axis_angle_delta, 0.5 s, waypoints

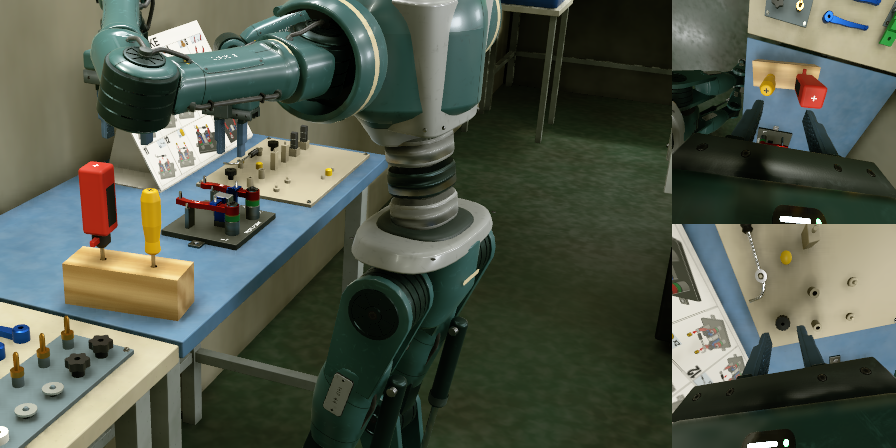R 511 -195 67, -1 1 -100, -99 -17 1, 36. L 312 330 275, 0 0 -100, 99 17 0, 56. Base. Camera -663 1384 734, 46 -80 -39, -86 -52 4

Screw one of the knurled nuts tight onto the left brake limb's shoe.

right position: 0.2 -0.2 -4.2; rotation: -0.54 -0.84 -0.02 0.3
left position: 0.0 0.0 0.0
base: 0.0 0.0 0.0
